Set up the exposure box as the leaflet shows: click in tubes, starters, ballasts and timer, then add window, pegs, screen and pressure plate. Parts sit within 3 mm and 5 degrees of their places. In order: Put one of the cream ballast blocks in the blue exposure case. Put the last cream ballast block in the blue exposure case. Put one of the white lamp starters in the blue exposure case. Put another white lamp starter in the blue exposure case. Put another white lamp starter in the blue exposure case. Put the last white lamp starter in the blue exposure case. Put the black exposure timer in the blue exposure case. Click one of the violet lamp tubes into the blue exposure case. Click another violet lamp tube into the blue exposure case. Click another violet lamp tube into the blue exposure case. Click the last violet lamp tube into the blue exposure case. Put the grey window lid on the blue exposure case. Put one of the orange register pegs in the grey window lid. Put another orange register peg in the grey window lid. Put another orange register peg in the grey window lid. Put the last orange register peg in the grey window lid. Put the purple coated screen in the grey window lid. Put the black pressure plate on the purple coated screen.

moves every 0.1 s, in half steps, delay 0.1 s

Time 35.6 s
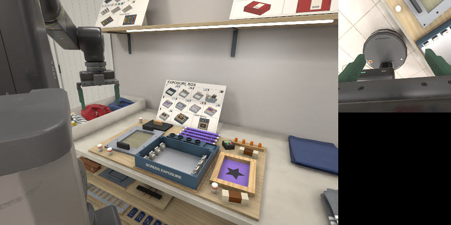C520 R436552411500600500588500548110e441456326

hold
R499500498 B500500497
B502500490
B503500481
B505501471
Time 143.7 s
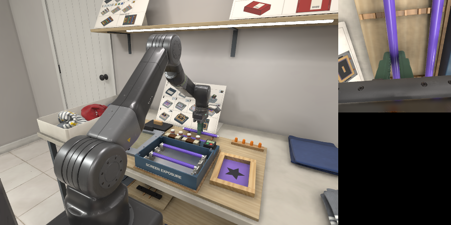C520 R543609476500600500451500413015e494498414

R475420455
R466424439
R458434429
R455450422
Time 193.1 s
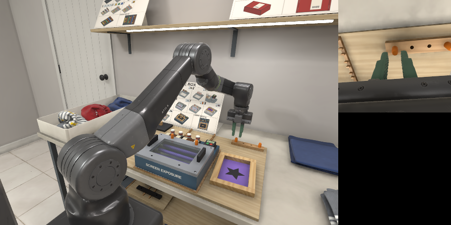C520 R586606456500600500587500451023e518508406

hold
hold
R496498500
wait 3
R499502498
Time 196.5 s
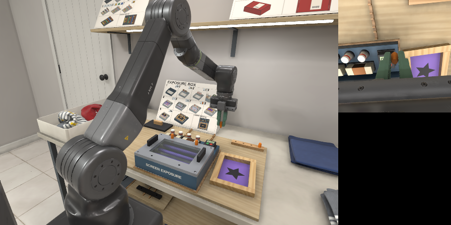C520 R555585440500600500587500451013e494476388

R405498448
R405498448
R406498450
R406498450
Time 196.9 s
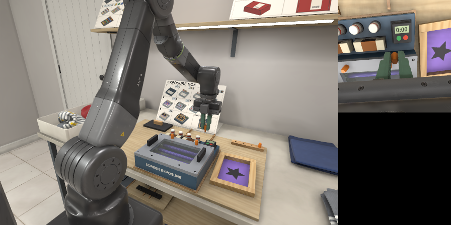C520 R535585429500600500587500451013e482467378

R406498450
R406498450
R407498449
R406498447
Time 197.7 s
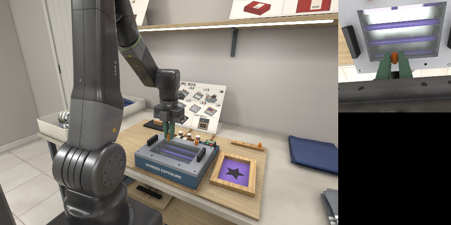C520 R495585408500600500587500451013e460457355

R438520466
R461536478
R481544490
R494536497500500500500
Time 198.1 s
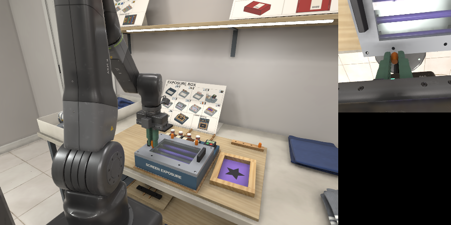C520 R483591401500600500587500451013e459457356

R500520500
R500508500
hold
hold
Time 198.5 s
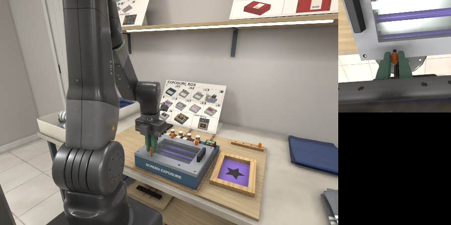C520 R483595401500600500587500451013e459457359

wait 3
R502500499
hold
hold
R500500500
hold
hold
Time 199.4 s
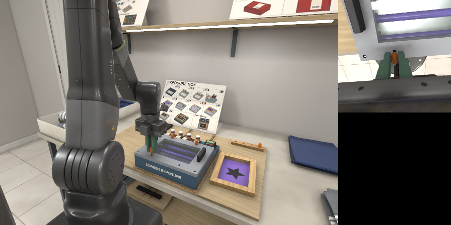C520 R483595401500600500587500451013e459457359

R500504500
R500508500
R500510500
R500510500
R502510499
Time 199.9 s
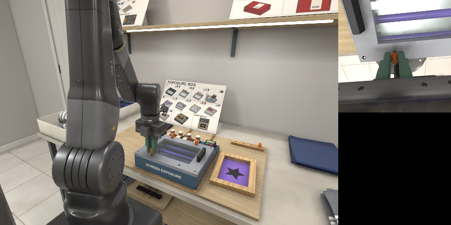C520 R483597402500600500587500451013e460458362

R502510499
R500510500
R500508500
R499504498
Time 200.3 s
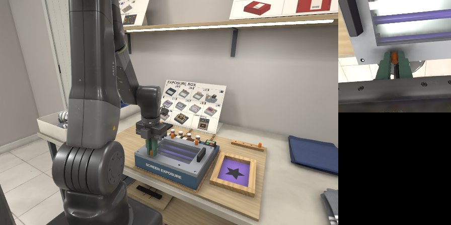C520 R483599402500600500587500451013e460459365

hold
hold
R500500500
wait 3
R500500500500500500510
hold
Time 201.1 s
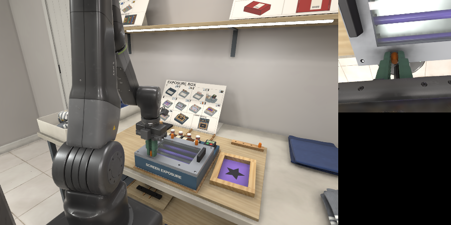C520 R483599402500600500587500451013e460459365

R501500497
hold
hold
hold
R500490500
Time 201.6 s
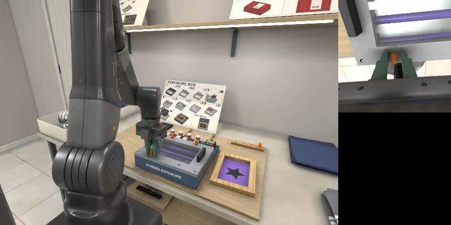C520 R483599401500600500587500451023e460459365

R500478500
R505460502
R514450504
R536460512
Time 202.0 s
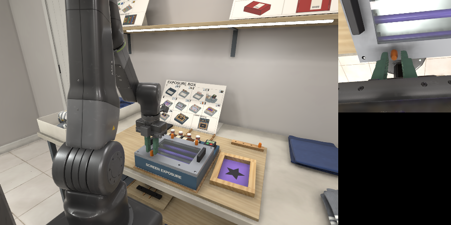C520 R484593402500600500587500451023e459457356

R561478519
R584492527
R597498531
R603500532
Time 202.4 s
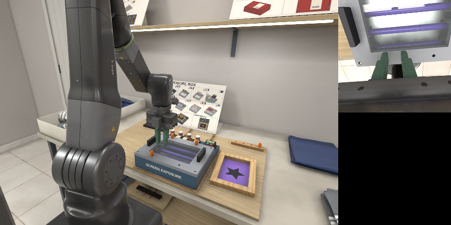C520 R498588406500600500587500451023e465458361

R604500534
R604500534
R603500532
R603500532
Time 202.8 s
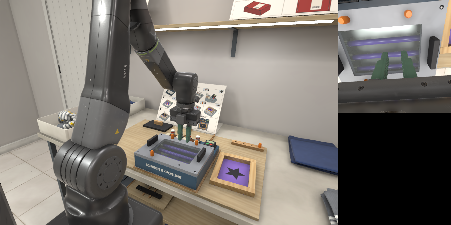C520 R520589414499600500587500451023e477463371

R601500533
R601500533
R603498532
R603498532
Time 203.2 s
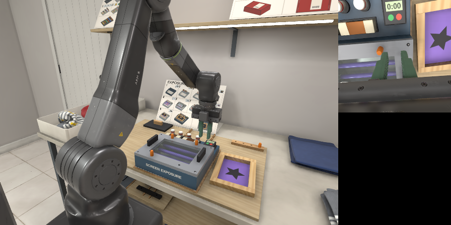C520 R543589421499600500587500451023e490470379

R601498533
R601500533
R601500533
R600500531
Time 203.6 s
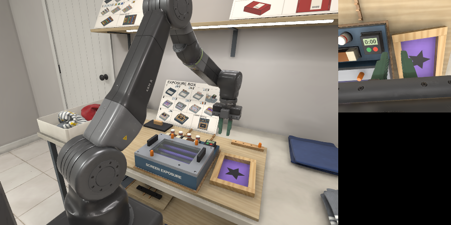C520 R565589428499600500587500451023e503480386

R600500531
R600510531
R595524532
R590542530
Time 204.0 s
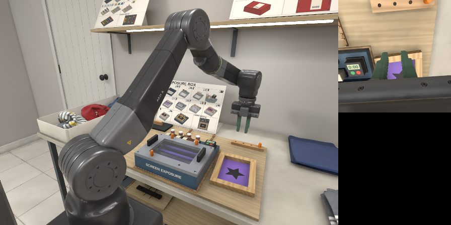C520 R587590435499600500587500451023e517494393

R585552529
R578556525
R567552522
R544538514
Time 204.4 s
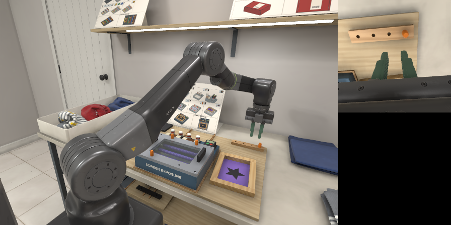C520 R605602441499600499587500451023e530515399

R522520506
R505504502
hold
hold
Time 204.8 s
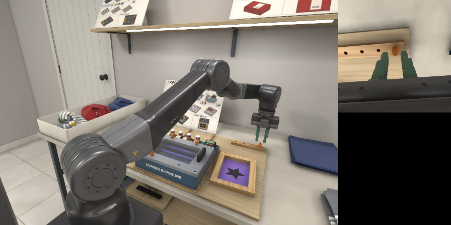C520 R610606442500600500587500451023e532520400

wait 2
R496496500
hold
R496496500
hold
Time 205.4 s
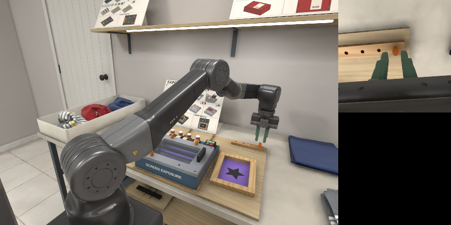C520 R610606443500600500587500451023e532520400

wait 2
R499504498
R501512497
R501524497
R499532498
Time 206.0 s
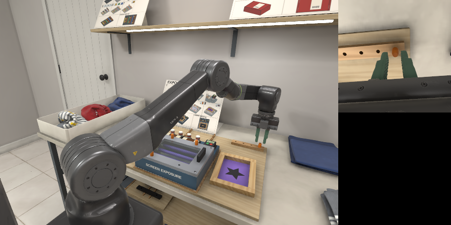C520 R610609442500600500587500451023e533522400

R497526499
R497516499
R497506499
hold
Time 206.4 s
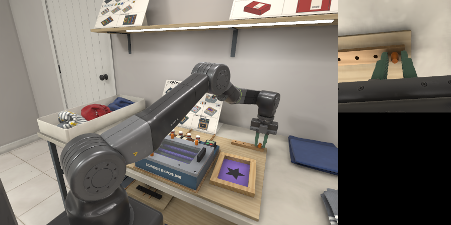C520 R610613442500600500587500451023e533524401

hold
R497498499500500500487
hold
hold
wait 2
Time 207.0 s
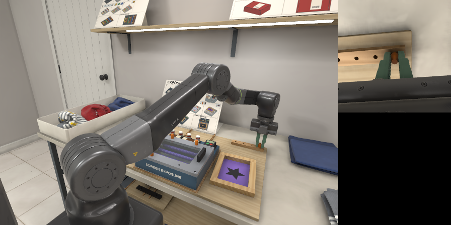C520 R610613442500600500587500451013e533524401

hold
R497496499500500500496
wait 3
R497490499
R497478499
R494456497
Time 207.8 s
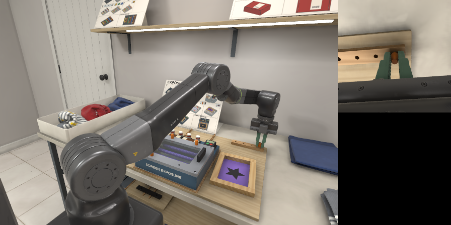C520 R610611442500600500587500451013e533523400

R487436493
R471420484
R450418473
R435422465
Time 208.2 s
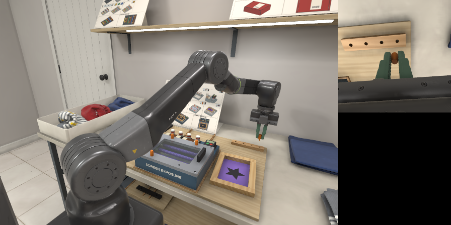C520 R605596439500600500587500451013e527508396

R425434459
R417452454
R413468450
R408482450
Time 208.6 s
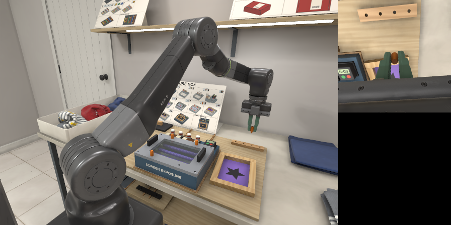C520 R588586430500600500587500451013e514488388

R406492450
R406498450
R406498447500500500500
R406498447
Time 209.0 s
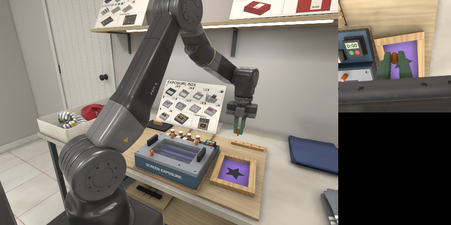C520 R568585419500600500587500451013e501475379

R406498450
R406498450
R407498449
R406498447
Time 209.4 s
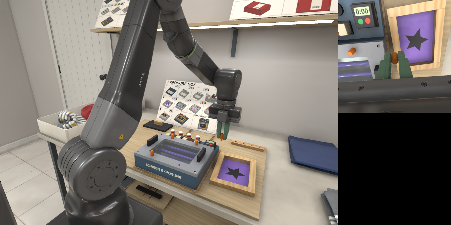C520 R548585408500600500587500451013e488466371

R406498447
R407498449
R407498449
R407498449
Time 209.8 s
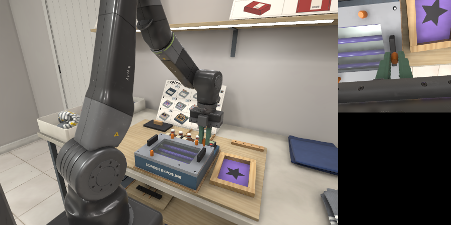C520 R528585397500600500587500451013e475459360

R410500449
R423510456
R438522466
R462536480
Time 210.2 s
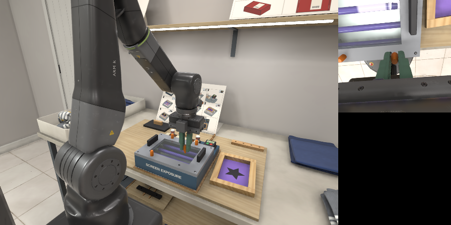C520 R511587388500600500587500451013e466456352

R481542490
R494534497
R499520498
R500508500
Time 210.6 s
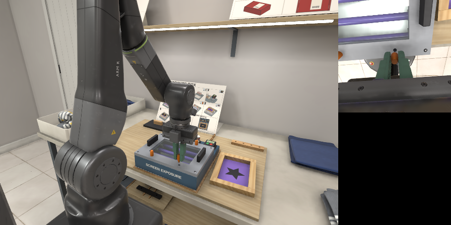C520 R509594386500600500587500451013e469458357

hold
hold
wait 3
R502502499
hold
